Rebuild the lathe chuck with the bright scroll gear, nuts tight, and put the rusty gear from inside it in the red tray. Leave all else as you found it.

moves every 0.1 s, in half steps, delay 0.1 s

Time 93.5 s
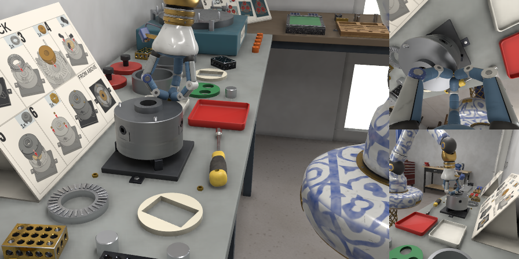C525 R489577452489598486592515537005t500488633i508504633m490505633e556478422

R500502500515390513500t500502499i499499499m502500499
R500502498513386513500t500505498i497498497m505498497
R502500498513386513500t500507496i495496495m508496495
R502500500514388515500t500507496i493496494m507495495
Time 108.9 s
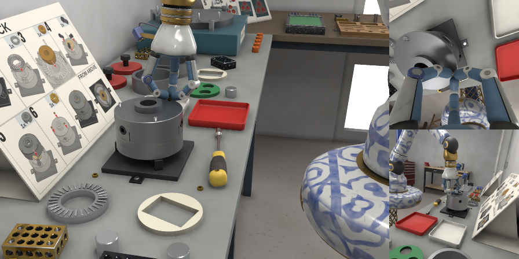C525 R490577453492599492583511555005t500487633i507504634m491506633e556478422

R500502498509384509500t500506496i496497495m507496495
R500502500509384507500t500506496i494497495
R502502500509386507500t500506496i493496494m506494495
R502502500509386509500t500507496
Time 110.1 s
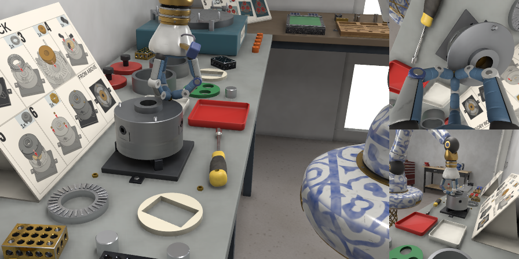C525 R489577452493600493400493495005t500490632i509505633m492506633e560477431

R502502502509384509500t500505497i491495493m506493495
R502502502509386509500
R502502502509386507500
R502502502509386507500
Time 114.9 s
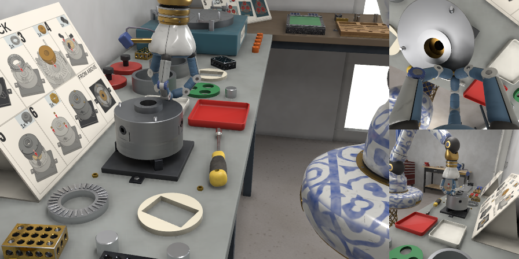C525 R489577453495600494512507599005t500488633i509504633m493506633e557478424

R502502500509384505500
R500502500509386505500
R500502500507386505500
R502502500505384506500
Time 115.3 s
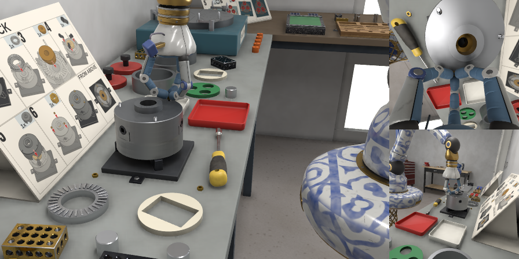C525 R489577453495600495431500573005t500490632i510505633m493506632e558477427

R502502500507384505500
R502502500507386505500
R502502500507386505500
R502502500507384505500
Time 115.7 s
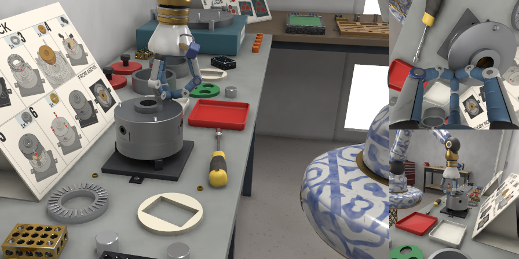C525 R489577453495600495400495495005t500490632i510505633m492506632e559477430

R502502500507384505500t500504498i491495494
R502502500505386506500
R502502500505386506500
R502502500507384505500
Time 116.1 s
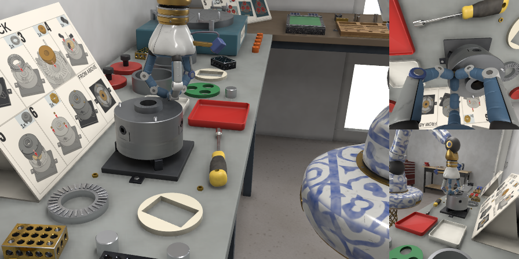C525 R489576453496600495440493420005t500490632i509505632m491506633e561477434

R500502500507384505500
R500502500507386505500
R500502502507386505500
R500502500505384506500
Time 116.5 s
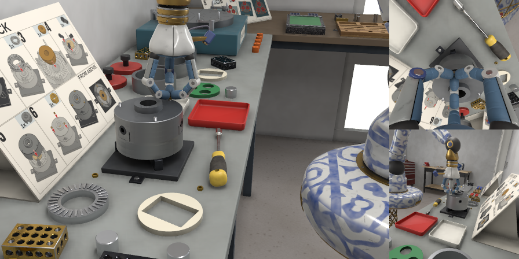C525 R490576453496600496523497403005t500490632i509505632m491505633e562478437

R500502500505392506500
R502502500504434504500
R500502500502476502500
hold
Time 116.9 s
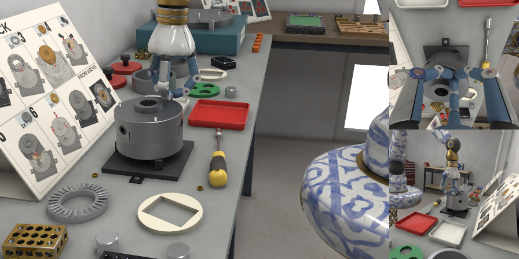C525 R490576453496600496575500434005t500489633i509505632m491505633e563478440

hold
R500496500
R502486498
R503472486m507496496
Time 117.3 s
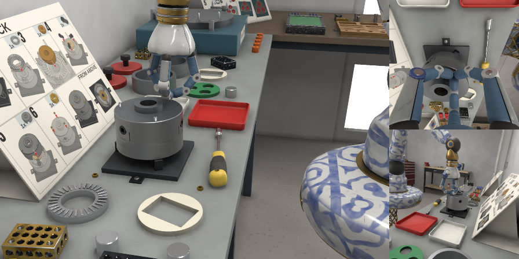C525 R490576453496600496576500435004t500489633i508505632m491505633e563478440

R505462473498506500500t500503498i493497495m505497497
R505472469498544498500
R505484471497584494500
R505492471497600492500t500504498m506496496
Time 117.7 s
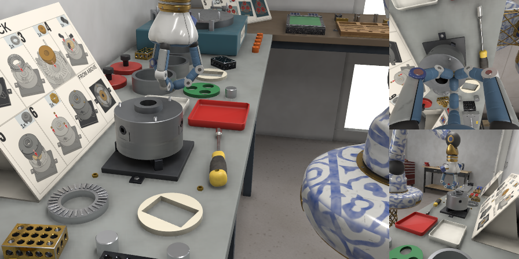C525 R491570447496600496558499419004t500489633i508505632m491505633e566476436

R505494469497606494500t500505497i492496494m507496495
R507494467497608494500m508496495
R507494465495608494500
R508496461495608494500
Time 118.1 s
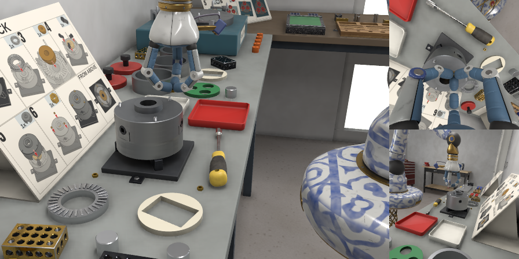C525 R492568440497600497481497402004t500489633i508505632m491505633e567474430

R508496459497608494500i491496493
R508498459500608496500
R508500459500610496500
R508500459498610496500
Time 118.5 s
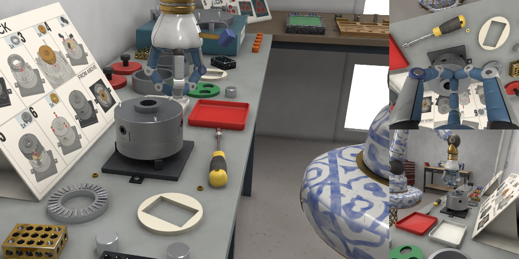C525 R494568431498600499414498448004t500489633i508505632m491505633e568473425

R506504463498608496500
R507506467498608496500
R507510469498608496500
R505514471500608498500
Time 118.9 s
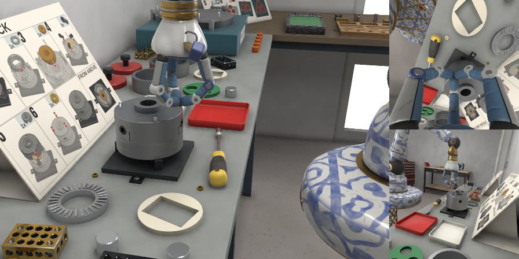C525 R495569423499600499404500529004t500489633i508505632m491505633e569473421

R505520473500600498500
R507544469500564498500
R507572467500524500500
R504592479
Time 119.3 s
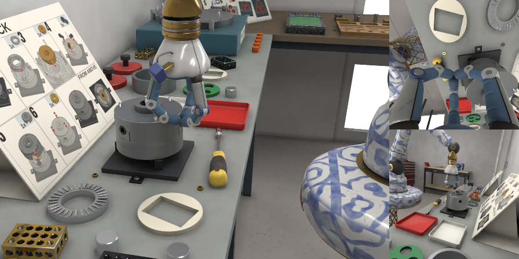C525 R497577417500600500437500578004t500489633i508505632m491505633e567473419

R503600494e447522509
R502596500500500500500e445526512
R502582500e450526507
R502556500
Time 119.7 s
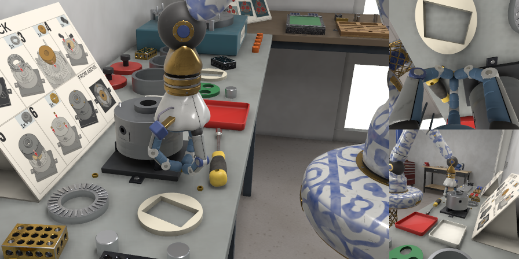C525 R497598415501600500438501579004t500489633i508505632m491505633e555478420

R500530500
R500512500t500504497i493497494m507497494
Rt500503498i494497496m506497496
R500500502500500502500
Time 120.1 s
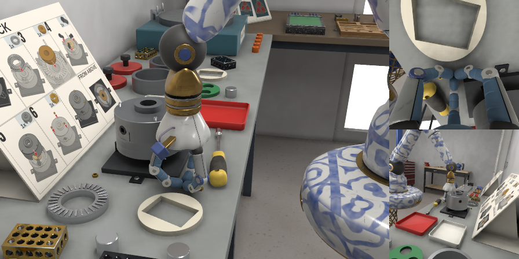C525 R497604415501600500438500578004t500489633i508505632m491505633e550481420

hold
hold
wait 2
R500502500
hold
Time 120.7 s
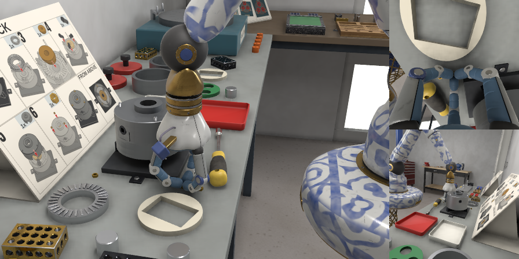C525 R497604415500600500438500578004t500489633i508505632m491505633e550481420

R500504500
hold
R500500500i493497495m507497495
Rt500504498
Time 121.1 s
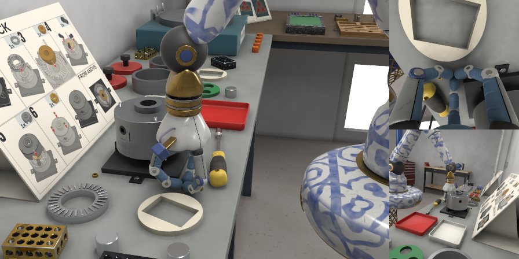C525 R497605415500600500438500578004t500489633i509505633m491505633e550481420

hold
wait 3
Rt500503498i494498496m506498496
Rt500501500i498499499m502499499
Rt500499500i501500500m499500500
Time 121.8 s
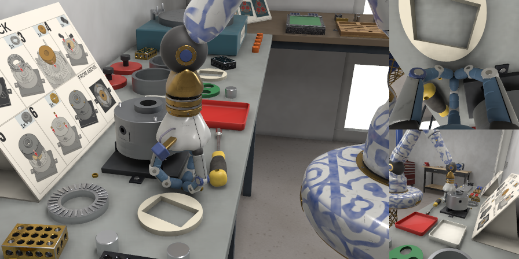C525 R497605415500600500438500578004t500490633i509505633m491505633e550481420

Rt500498500i501501500m499501500
Rt500497500i502501500m498501500
Rt500495500i505503500m495503500
Rt500494500i506504500m494504500
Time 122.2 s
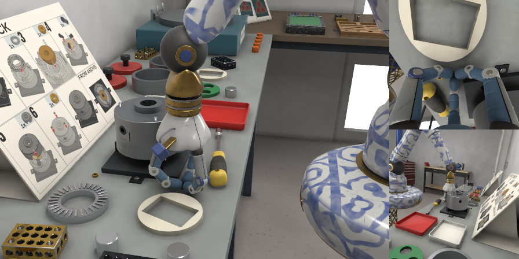C525 R497605415500600500438500578007t500488633i509505633m490506633e550481420

Rm495503500
hold
hold
hold
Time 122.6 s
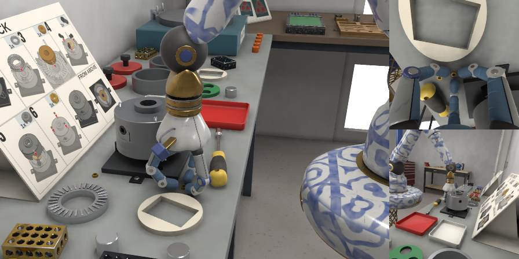C525 R497605415500600500438500578020t500482633i515509633m484509633e550481420

hold
R500492500
R500482500t500498500i502501500m498501500
R500454500t500492500i507504500m493504500
R500424500500498500500t500487500i511506500m489506500
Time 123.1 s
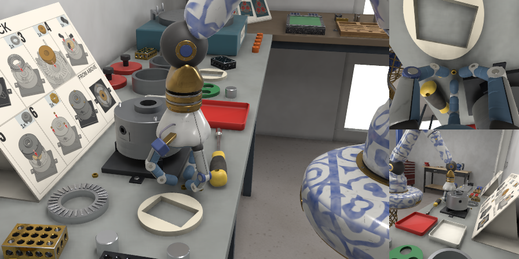C525 R497602415500600500438500578023t500481633i516510633m483510633e551480420

R500404500500496500500t500486504i514508506m486508506
R496398504500494498500t500486510i513507511m485509512
R486400520500494498500t500484512i515509512m488507510
R474410537500494498500t500483508i516509508m484509507
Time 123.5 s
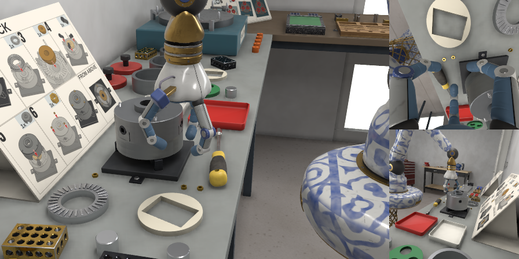C525 R497581416499600500435500576060t500462641i532519641m466520642e563475419

R460436560500494498500t500481504i517510504m484509503
R450464579500494500500t500481501i517510501m483510502
R447486588t500481500i516509500m484509500
R450498581502496500500t500486500i516509500m484509500
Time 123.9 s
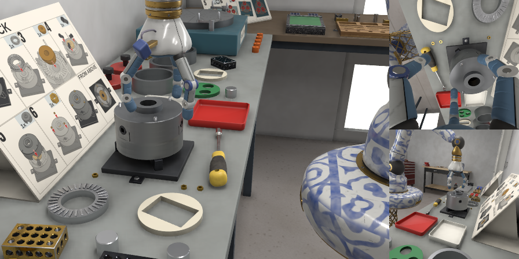C525 R487568430500600499432500573106t500438647i553531647m447530647e563475422

R462502562t500485500i515509499m484509499
R474500541t500488500m489506500
R488500521i505503500
Rt500496499m499501500
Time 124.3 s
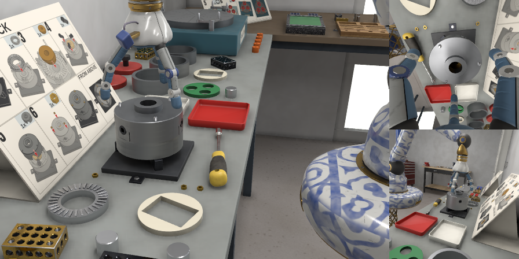C525 R480568442500600500431500572142t500420647i570541646m429541646e555479427

hold
Rt500499500
hold
Rt500501500
Rt500501500
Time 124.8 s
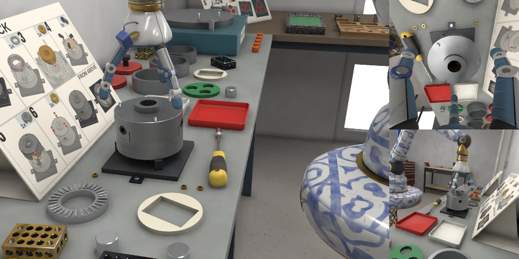C525 R480568442500600500431500572142t500418647i571541647m429541646e555479428

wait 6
R500520500
R498542500
R498552500
R500552500
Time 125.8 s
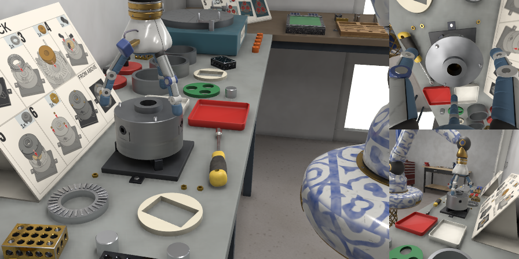C525 R480573442500600500431500572142t500418647i571541647m429541646e553480428

R502542498
R500528498
R500514500
hold
